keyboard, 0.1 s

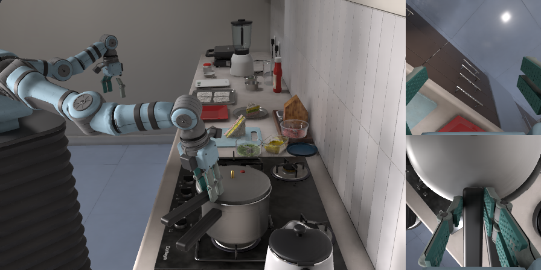R -6 511 898, 18 96 22, 76 0 -65, 30. L -410 501 1748, 0 100 0, -66 0 75, 120. Camera 702, -2 38 93, 100 4 0

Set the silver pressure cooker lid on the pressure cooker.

R> f1 z15
